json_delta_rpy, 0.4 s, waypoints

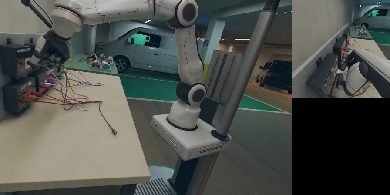R 726 -232 1048, 52 -15 -84, -29 -96 -1, 2, tips 25 51 154, 25 84 156, 9 64 90, -15 61 79, -32 59 72. Base. Camera 647 534 1210, -50 -80 -31, -86 47 18

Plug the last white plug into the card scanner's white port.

{"arm": {"position": {"x": 6.2, "y": -0.9, "z": -1.7}, "rotation": {"roll": 0.0, "pitch": 0.4, "yaw": -0.2}, "grip": 0.00, "thumb": {"thumb_x": 6.2, "thumb_y": 30.1, "thumb_z": -17.1}, "index": {"index_x": 7.3, "index_y": -30.0, "index_z": -20.0}, "middle": {"middle_x": 0.0, "middle_y": 0.0, "middle_z": -1.0}, "ring": {"ring_x": -0.2, "ring_y": 0.1, "ring_z": -0.5}, "little": {"little_x": 0.7, "little_y": -0.1, "little_z": 0.4}}, "base": {"forward": 0.0, "left": -0.1, "turn_left": 0.0}}
